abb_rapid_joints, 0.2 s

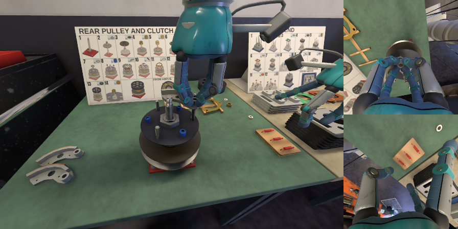R joints 86 90 -108 136 -97 61 -29, 294 -350 109, -4 1 -100, 1 -100 -1, 43, tips 0 -29 123, 94 0 110, 0 28 123, -96 0 108. L joints 115 10 -100 88 -65 61 -64, 343 -88 161, -1 -1 -100, -90 -43 1, 9, tips 0 12 123, 12 0 123, 0 -11 123, -11 0 123. Torso joints 466. Base. Head -9 38. Camera 162 -14 271, 78 -13 -62, -16 -99 0
T_ROB_R: MoveAbsJ [86.3,90.2,-107.6,136.2,-96.8,61.1,-28.8], vmax, fine, tool0;
T_ROB_R: g_MoveTo 43.4;
T_ROB_R: Set_thumb [0.0,-28.6,123.2];
T_ROB_R: Set_index [94.1,0.0,110.5];
T_ROB_R: Set_middle [0.0,28.2,123.0];
T_ROB_R: Set_ring [-96.1,0.0,108.4];
T_ROB_L: MoveAbsJ [114.7,9.9,-100.1,88.1,-65.2,61.0,-63.6], vmax, fine, tool0;
T_ROB_L: g_MoveTo 9.2;
T_ROB_L: Set_thumb [0.0,12.0,122.8];
T_ROB_L: Set_index [11.8,0.0,122.5];
T_ROB_L: Set_middle [0.0,-10.6,122.9];
T_ROB_L: Set_ring [-10.9,0.0,122.7];
Set_torso [465.6];
Set_base [0.0,0.0,0.0];
Set_head [-9.3,38.0];

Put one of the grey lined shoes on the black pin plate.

T_ROB_R: g_MoveTo 43.6;
T_ROB_R: Set_thumb [0.0,-28.7,123.1];
T_ROB_R: Set_index [96.2,0.0,108.4];
T_ROB_R: Set_middle [0.0,28.0,122.8];
T_ROB_R: Set_ring [-96.2,0.0,108.3];
T_ROB_L: MoveAbsJ [115.0,9.5,-100.3,88.0,-65.5,61.2,-63.7], vmax, fine, tool0;
T_ROB_L: g_MoveTo 0.0;
T_ROB_L: Set_thumb [0.0,-5.7,111.9];
T_ROB_L: Set_index [-12.1,0.0,106.6];
T_ROB_L: Set_middle [0.0,14.2,105.1];
T_ROB_L: Set_ring [13.8,0.0,105.9];
